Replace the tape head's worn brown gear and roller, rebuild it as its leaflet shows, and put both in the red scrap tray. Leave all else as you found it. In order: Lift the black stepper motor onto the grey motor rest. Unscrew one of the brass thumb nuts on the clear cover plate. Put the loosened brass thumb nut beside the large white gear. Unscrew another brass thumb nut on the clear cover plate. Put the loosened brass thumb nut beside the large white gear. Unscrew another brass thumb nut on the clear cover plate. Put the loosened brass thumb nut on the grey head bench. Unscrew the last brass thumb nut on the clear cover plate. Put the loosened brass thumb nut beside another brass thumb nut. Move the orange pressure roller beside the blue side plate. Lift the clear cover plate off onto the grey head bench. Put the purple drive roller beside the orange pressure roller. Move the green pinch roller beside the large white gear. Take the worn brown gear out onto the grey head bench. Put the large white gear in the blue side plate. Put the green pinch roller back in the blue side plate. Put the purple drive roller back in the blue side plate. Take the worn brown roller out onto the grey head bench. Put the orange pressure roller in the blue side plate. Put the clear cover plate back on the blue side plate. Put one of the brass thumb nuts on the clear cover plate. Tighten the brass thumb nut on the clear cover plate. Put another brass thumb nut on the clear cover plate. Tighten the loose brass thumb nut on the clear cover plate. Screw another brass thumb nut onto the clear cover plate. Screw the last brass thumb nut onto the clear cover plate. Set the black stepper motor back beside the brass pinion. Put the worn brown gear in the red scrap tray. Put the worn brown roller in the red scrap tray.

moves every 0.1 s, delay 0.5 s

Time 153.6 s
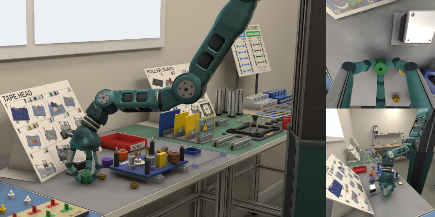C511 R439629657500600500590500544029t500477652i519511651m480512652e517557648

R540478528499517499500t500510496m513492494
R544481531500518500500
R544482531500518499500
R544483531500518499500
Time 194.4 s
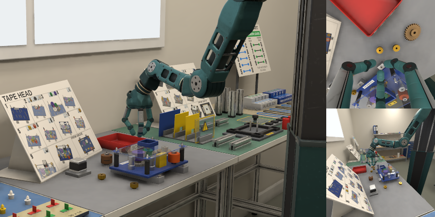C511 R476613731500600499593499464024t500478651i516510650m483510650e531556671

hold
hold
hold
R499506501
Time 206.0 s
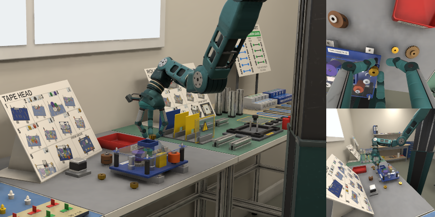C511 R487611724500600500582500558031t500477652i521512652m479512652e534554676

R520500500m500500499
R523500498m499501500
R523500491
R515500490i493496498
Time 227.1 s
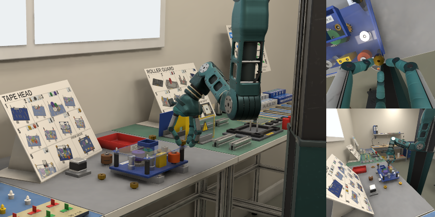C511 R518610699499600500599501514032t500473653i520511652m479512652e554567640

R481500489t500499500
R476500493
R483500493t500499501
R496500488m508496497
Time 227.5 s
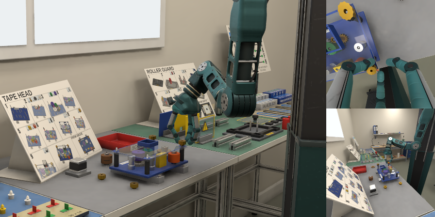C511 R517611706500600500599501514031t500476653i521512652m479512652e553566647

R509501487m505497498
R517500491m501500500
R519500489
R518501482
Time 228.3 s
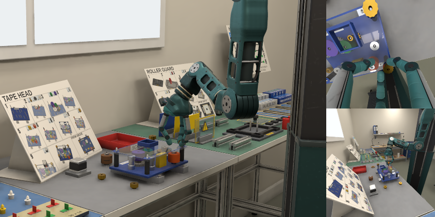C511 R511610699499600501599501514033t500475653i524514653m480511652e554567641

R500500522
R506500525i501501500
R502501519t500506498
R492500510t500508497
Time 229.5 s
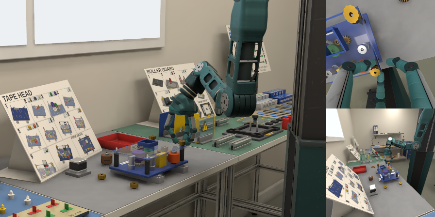C511 R515611705500600500599500514033t500477652i521512652m476514653e552566646

R519499489
R517500481
R510501483i494497498
Ri492495497
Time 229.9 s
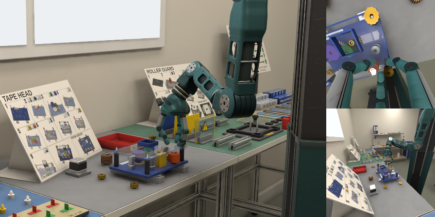C511 R508611700500600500599500514032t500476652i521512652m479512652e552567643

Ri491495497
Ri493496498
R499500501
R503500505i494496498
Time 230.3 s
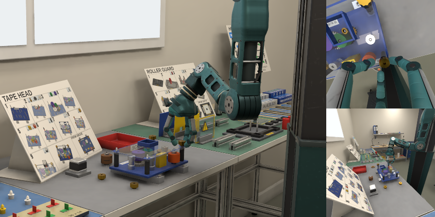C511 R515611696499600501599500514036t500476652i527516654m480512652e555567637

R508500510
R506500515i496498499
R500500519i502501501
R500500521i504502501
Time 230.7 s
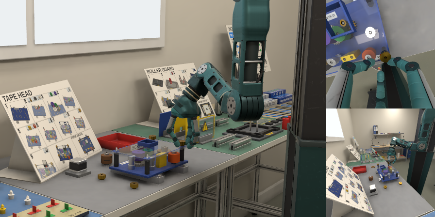C511 R517611694500600500599500513032t500476652i523513653m480512652e556567635

R506500525i504502501
R502500520t500506499
R492500511t500509498
R485500499
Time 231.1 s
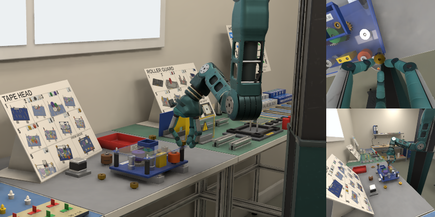C511 R519611698499600500599501514028t500476652i517510651m480512652e555567638

R484500490t500501499
R481500488t500498500
R476500492
R482500493
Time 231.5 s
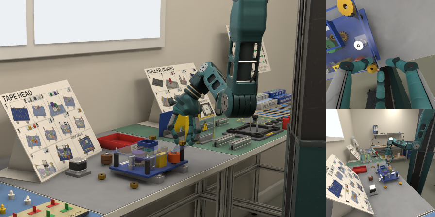C511 R518611706499600500599501514033t500472653i520512652m480512652e553566646

R495500489m507496497
R510501487
R518500490m501500500
R519500488
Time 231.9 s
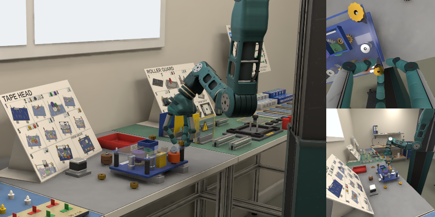C511 R513611703500600500599500514035t500477652i521512652m474515654e552566645

R517501482
R515501488i494496498
R513500502i492495498
R506500515
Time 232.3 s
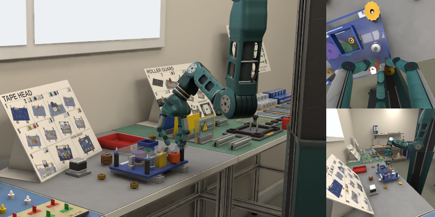C511 R510611699500600500599500514031t500476652i521512652m480512652e553567642

R499500520i499499500
R500500521
R506500524t500503500i501501500
R502501519t500506499
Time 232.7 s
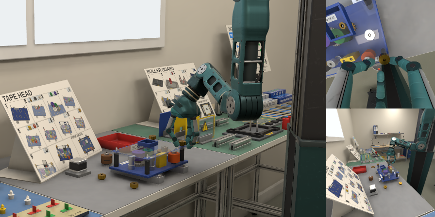C511 R517611695499600500599501514034t500476652i525514653m479512652e556567636

R492501510t500509498
R485500499
R484499490t500500499
R481499489t500498500
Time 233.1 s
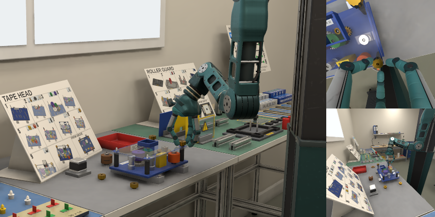C511 R518611701499600500599501514034t500470654i520511652m479512652e554567642

R476500493
R483500492
R495500488m508495497
R509501487
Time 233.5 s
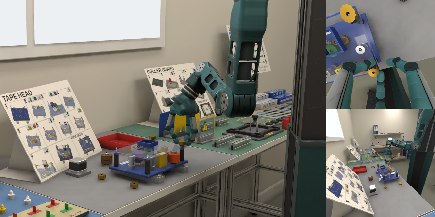C511 R515611706500600500599500514031t500478652i521512652m479512653e552566647

R517500491m501500500
R519500489
R518501482
R515501488i494496498
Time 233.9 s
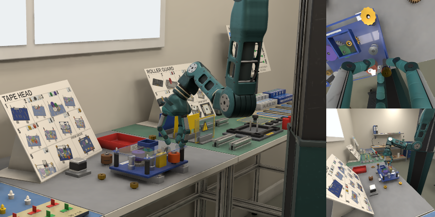C511 R508611702500600500599500514034t500476652i521512652m476514653e552566645

R513501501i492495498
R506500514i493496498m499500500
R499500520i499499500
R500500522
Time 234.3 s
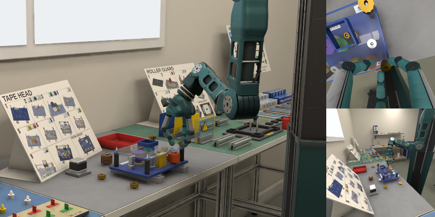C511 R513611698499600501599501514035t500476652i526515654m480512652e554567639

R506500525i502501501
R502500521t500506499
R492501511t500509498
R485500499t500505499
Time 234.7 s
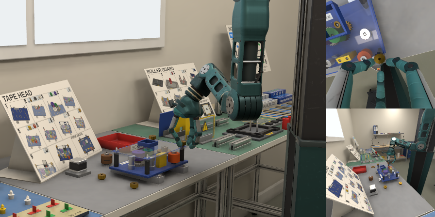C511 R519611697499600500599501514031t500476652i520512652m479512652e555567638

R484499490t500500499
R481500488t500498500
R476500492
R483500492m507496498
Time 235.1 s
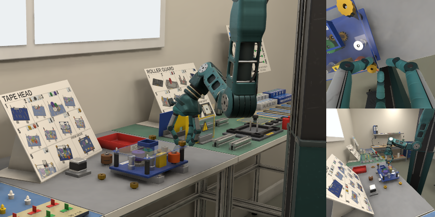C511 R518611706500600500599501514034t500473653i521512653m479512652e553566646

R494500488m510494497
R506500488m514492496
R515500492m513493496
R518500489m510494496
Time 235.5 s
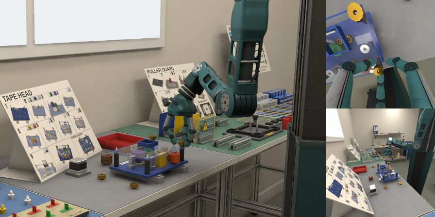C511 R513611703500600500599500514036t500476652i521512653m473515654e552566645

R518501482m501499499
R516501486i493496497m496502501
R512501498i490494496m495503502
R501500512i492495497
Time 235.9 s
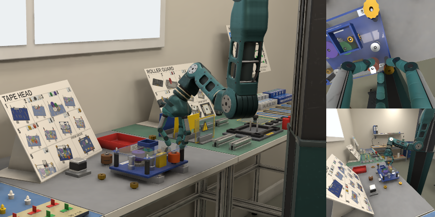C511 R510611699500600500599500514035t500476652i522512653m476514654e553567642

R489500519i497498499
R488501516i501501501
hold
hold
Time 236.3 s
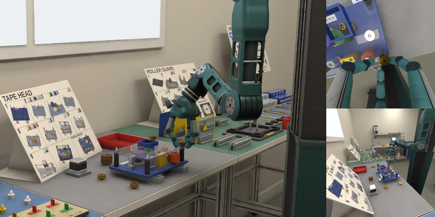C511 R517612695499600500599500514033t500475652i526515654m482510651e556567636

hold
hold
R500500500
hold
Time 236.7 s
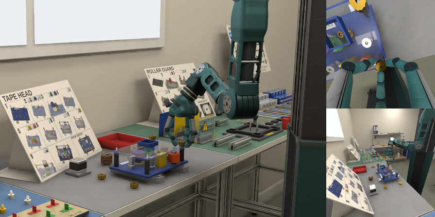C511 R515612701500600500599500514030t500476652i519511652m479512652e554567642

hold
R501500500
hold
hold
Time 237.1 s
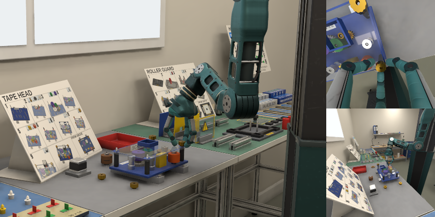C511 R515612701500600500599500514031t500476652i520512652m479512652e554567642

Rt500501500i499499500m501499500
Rt500507500i494497500m506497500
Rt500511500i491495500m509495500
Rt500503499i496498498m504497498
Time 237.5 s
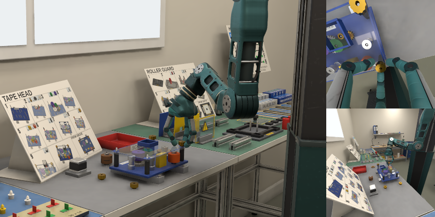C511 R515612701500600500599500514031t500476652i520512652m479512652e554567642

Rt500506497i491495495m509495495
Rt500511494i485491491m515491491
Rt500512494
R500500500500509500500
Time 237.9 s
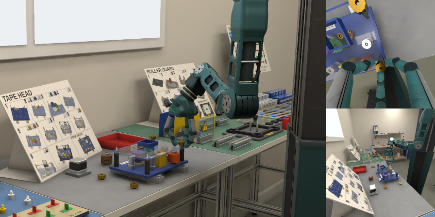C511 R515612701500600500599500514027t500478652i519511652m481511652e554567642

R500500499500521500500
R500500499500528500500
R500500499500528500500
R500500499500520500500
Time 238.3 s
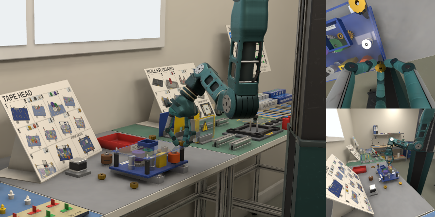C511 R515612701500600500599500514020t500481652i516509652m484509652e554567642

hold
hold
Rt500509496i488493494m512493494
Rt500504499i495497498m505497498
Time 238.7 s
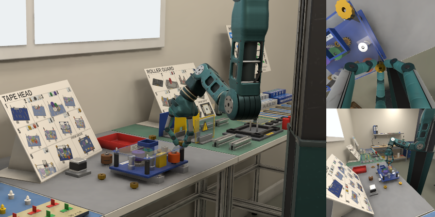C511 R515612701500600500599500490019t500481652i515509652m485509652e555567638

Rt500499500i501500500m499500500
Rt500499500
Rt500498500i501501500m499501500
R500500500t500498500i501501500m498501500
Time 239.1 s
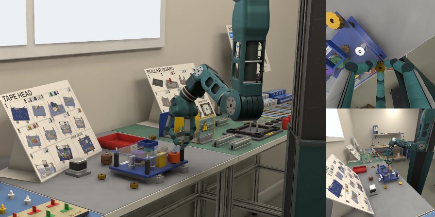C511 R515612701500600500596500473019t500481652i515509652m484509652e556567636

Rt500498500i502501500m497501500
Rt500498500
hold
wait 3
R500490500
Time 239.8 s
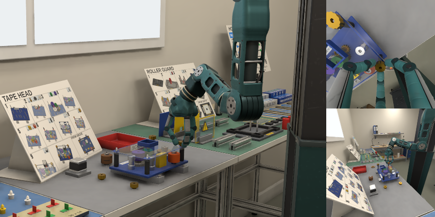C511 R515612701500600500596500473027t500478652i519511652m481511652e556567636

R499479499
R495471495500499500500i501501500m499501500
R491469489500497500500
R486477483500491500500t500499500i502501500
R483489479500484500500
R480499474499481500500
R478504471499481500500
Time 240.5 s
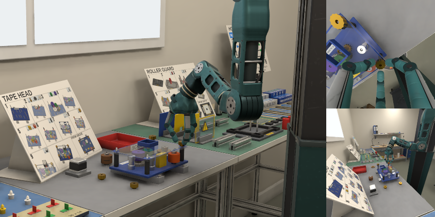C511 R515608701500600500596500473028t500477652i519511652m481511652e556567636

R476507469500481500500
R475508469500480500500
R475508469499480500500
R475507469499480500500
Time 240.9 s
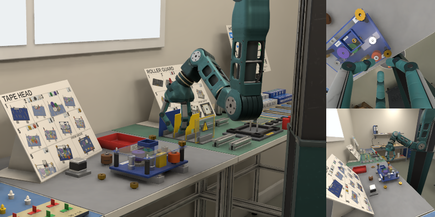C511 R510598694500600501599501485031t500476652i521512652m480512652e555567637

R475507469499481501500
R476508469499481501500
R476508469500481501500
R475507469500481501500
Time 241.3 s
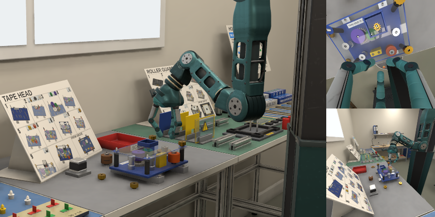C511 R501601681500600501599500513031t500476652i521512652m480512652e557567635

R476508471499481500500
R479510474499481500500
R484512479499484501500
R487514484499487501500
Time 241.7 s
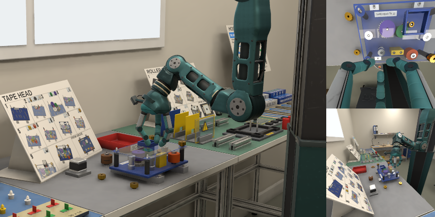C511 R491604668500600500592500540031t500476652i521512652m480512652e556567636

R490519488499492500500
R492525491
R496527494
R498526497500500501500
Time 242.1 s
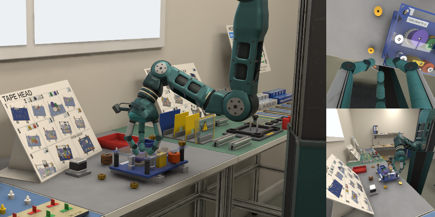C511 R482608655501600501577499564031t500476652i521512652m480512652e552567638

R500520499
R500514500
hold
R500502500
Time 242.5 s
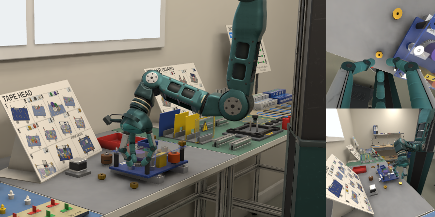C511 R477616649501600500568500573031t500476652i521512652m480512652e550567639

hold
hold
hold
R500505501
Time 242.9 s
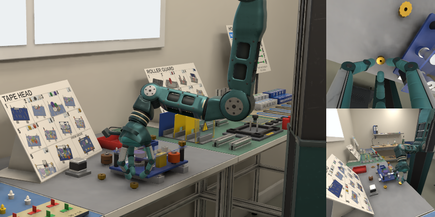C511 R477624648500600500568500573031t500476652i521512652m480512652e551567639

R500511501
R499514501
R499514500
R500511500
R500507500
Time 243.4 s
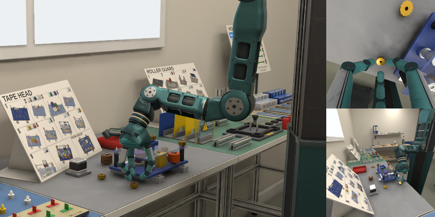C511 R477625648500600500568500573031t500476652i521512652m480512652e551567639

R500503500
hold
hold
Rt500504500i495497500m504498500
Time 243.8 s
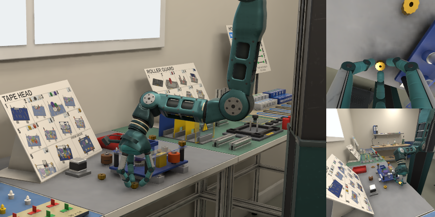C511 R477631649500600500568500573031t500476652i521512652m480512652e550567639

Rt500510500i491495500m509495500
Rt500501500i497498499m502499500
Rt500505498i493496496m507496497
Rt500510495i487493492m513492492
Rt500512494i485492492m515491491
hold
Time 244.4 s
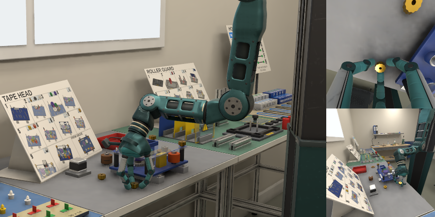C511 R477632649500600500568500573029t500477652i520512652m480511652e550567639

Rm514492493
hold
hold
R500491500
